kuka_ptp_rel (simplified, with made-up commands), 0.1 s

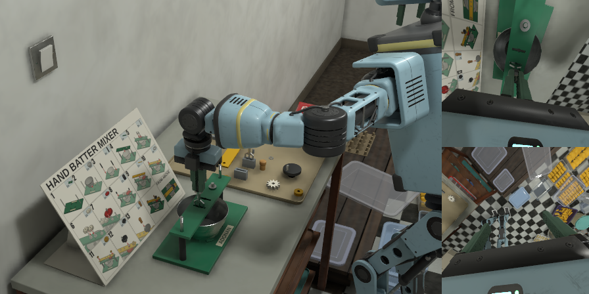R joints 11 126 26 117 126 -83 37, 383 -347 346, 0 0 -100, 0 -100 0, 110. L joints 92 111 -78 89 -83 84 -84, 245 713 176, 0 0 -100, -89 -46 0, 7. Torso joints 442. Base. Camera -730 1453 1067, 65 -54 -53, -64 -77 1

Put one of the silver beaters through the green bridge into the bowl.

L: PTP_REL {A1 -0.49, A2 -0.28, A3 -1.38, A4 -0.15, A5 0.18, A6 -1.84, A7 -0.10}
L: GRIP(0.0)
